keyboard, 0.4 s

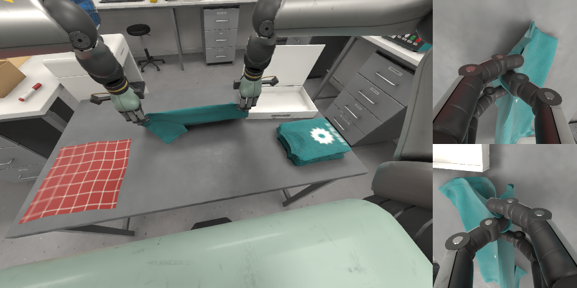R 113 398 468, -2 99 16, 17 16 -97, 0, tips 0 -5 142, 23 -11 140, 0 11 148, -23 -2 143. L -287 396 397, -3 99 16, -17 -16 97, 0, tips 0 5 145, 23 12 140, 0 -13 148, -23 1 144. Base. Head -10 55. Camera 1318, 0 82 57, 100 0 0

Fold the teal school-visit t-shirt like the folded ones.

R> a1 r51 w2 i7 j1 middle 0 -1 0 L> r51 w1 i7 j1 x1
